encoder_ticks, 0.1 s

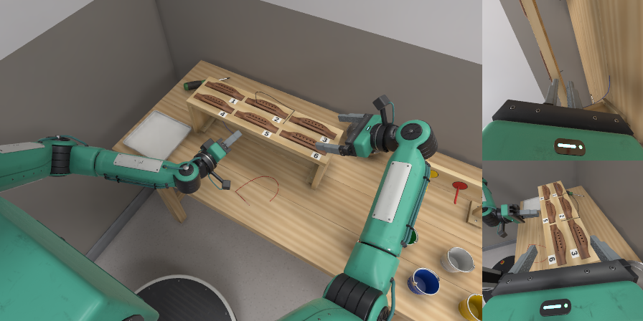R joints 43 25 -15 70 86 -89 111, 719 -223 247, 13 84 -52, 99 -14 2, 110. L joints 35 26 -75 100 -45 -60 -27, 636 39 149, 98 -14 -11, -3 48 -88, 18. Torso joints 755. Camera 183 -281 871, 45 30 -84, 52 -86 -3
2533,2335,1878,2843,3031,1039,3306,110,2441,2344,1197,3185,1534,1362,1744,18,755

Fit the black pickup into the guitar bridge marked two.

2533,2335,1878,2843,3031,1039,3306,110,2466,2320,1135,3116,1491,1322,1592,18,755
